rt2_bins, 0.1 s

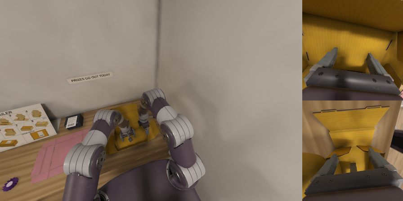R 447 -129 91, -3 0 -100, -99 -10 3, 94. L 449 18 15, 1 0 -100, 0 100 0, 89. Base. Camera 16 -28 863, 66 -25 -71, -35 -94 0

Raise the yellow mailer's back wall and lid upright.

0 128 129 127 129 126 125 109 128 128 128 128 128 128 80 128 128 128
